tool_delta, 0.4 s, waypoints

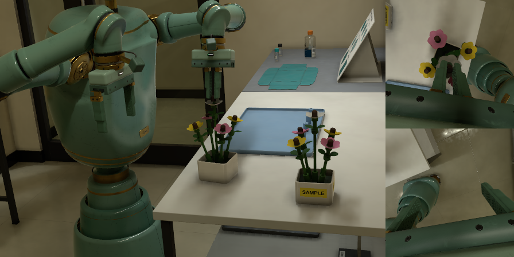R -203 374 1184, 0 100 0, -42 0 -91, 110. L 24 408 1450, -8 97 -23, -95 0 32, 12. Base. Camera 1457, -3 33 94, 100 8 0

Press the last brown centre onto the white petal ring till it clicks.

R500500500 L498500508500500500488 B500500500
